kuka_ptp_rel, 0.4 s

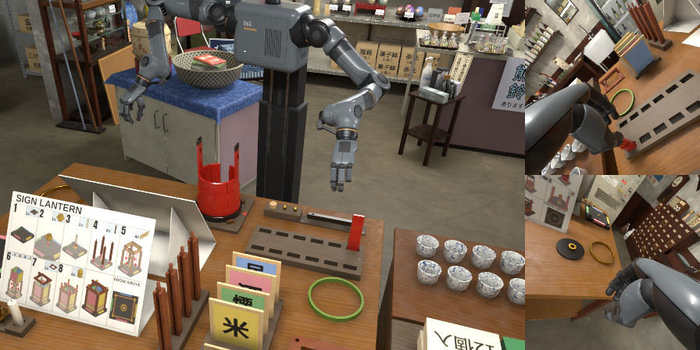R joints 36 98 -74 126 23 -46 97, 495 -372 208, 0 0 -100, 94 -34 0, 17, tips 17 30 123, 25 64 125, 6 63 125, -13 40 67. L joints 2 58 -6 99 33 -58 31, 573 506 227, 5 11 -99, -97 -24 -8, 22, tips 17 -28 123, 25 -66 124, 6 -66 125, -13 -40 67. Torso joints 803. Base. Camera 1704 811 938, -77 -38 -51, -46 88 4

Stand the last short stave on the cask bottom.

R: PTP_REL {A1 -0.05, A2 0.09, A3 0.00, A4 0.05, A5 -0.07, A6 0.07, A7 0.07}
L: PTP_REL {A1 8.79, A2 0.46, A3 -3.62, A4 -19.56, A5 9.51, A6 8.38, A7 -14.88}
L: GRIP(21.9)
